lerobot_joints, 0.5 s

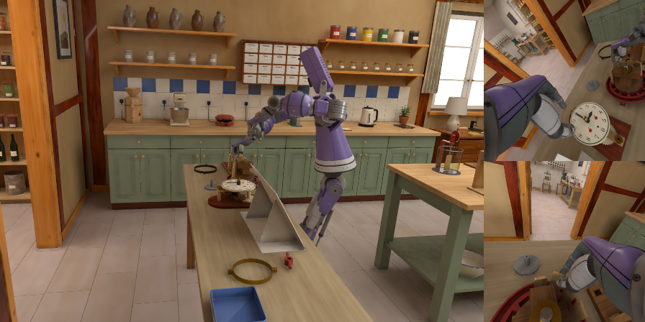R joints 86 15 -98 91 32 -65 111, 527 77 160, 10 34 -94, 98 -21 3, 0, tips 16 36 124, 16 55 126, 7 45 63, -10 44 55. L joints 47 107 -30 115 105 -54 1, 374 400 373, 0 0 -100, -96 26 0, 21, tips 15 -22 124, 15 -72 125, 6 -43 74, -10 -40 66. Torso joints 526. Base. Camera 167 2263 779, 14 -95 -27, -99 -16 5
{"right_j1.pos": 85.9, "right_j2.pos": 15.4, "right_j3.pos": -97.7, "right_j4.pos": 90.6, "right_j5.pos": 31.9, "right_j6.pos": -65.4, "right_j7.pos": 110.6, "right_grip.pos": 0, "right_thumb_x.pos": 15.7, "right_thumb_y.pos": 36.3, "right_thumb_z.pos": 124.2, "right_index_x.pos": 16.5, "right_index_y.pos": 55.1, "right_index_z.pos": 125.5, "right_middle_x.pos": 6.5, "right_middle_y.pos": 45.1, "right_middle_z.pos": 62.8, "right_ring_x.pos": -10.0, "right_ring_y.pos": 43.6, "right_ring_z.pos": 55.3, "left_j1.pos": 46.8, "left_j2.pos": 106.6, "left_j3.pos": -29.7, "left_j4.pos": 115.1, "left_j5.pos": 104.8, "left_j6.pos": -54.0, "left_j7.pos": 1.0, "left_grip.pos": 22, "left_thumb_x.pos": 14.6, "left_thumb_y.pos": -21.7, "left_thumb_z.pos": 124.3, "left_index_x.pos": 15.2, "left_index_y.pos": -72.3, "left_index_z.pos": 125.4, "left_middle_x.pos": 5.9, "left_middle_y.pos": -43.4, "left_middle_z.pos": 73.6, "left_ring_x.pos": -9.8, "left_ring_y.pos": -39.9, "left_ring_z.pos": 66.0, "t1.pos": 525.6, "forward.pos": 0.0, "left.pos": 0.0, "turn_left.pos": 0.0}

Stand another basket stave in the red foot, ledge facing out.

{"right_j1.pos": 85.6, "right_j2.pos": 15.4, "right_j3.pos": -97.8, "right_j4.pos": 90.3, "right_j5.pos": 31.5, "right_j6.pos": -65.1, "right_j7.pos": 110.7, "right_grip.pos": 0, "right_thumb_x.pos": 17.9, "right_thumb_y.pos": 49.0, "right_thumb_z.pos": 120.2, "right_index_x.pos": 18.2, "right_index_y.pos": 43.8, "right_index_z.pos": 121.4, "right_middle_x.pos": 6.5, "right_middle_y.pos": 45.0, "right_middle_z.pos": 62.6, "right_ring_x.pos": -10.0, "right_ring_y.pos": 43.7, "right_ring_z.pos": 55.3, "left_j1.pos": 46.8, "left_j2.pos": 106.6, "left_j3.pos": -29.7, "left_j4.pos": 115.1, "left_j5.pos": 104.8, "left_j6.pos": -54.0, "left_j7.pos": 1.0, "left_grip.pos": 22, "left_thumb_x.pos": 14.7, "left_thumb_y.pos": -21.2, "left_thumb_z.pos": 124.3, "left_index_x.pos": 15.2, "left_index_y.pos": -72.1, "left_index_z.pos": 125.4, "left_middle_x.pos": 5.8, "left_middle_y.pos": -43.7, "left_middle_z.pos": 74.0, "left_ring_x.pos": -9.8, "left_ring_y.pos": -40.0, "left_ring_z.pos": 65.4, "t1.pos": 525.6, "forward.pos": 0.0, "left.pos": 0.0, "turn_left.pos": 0.0}
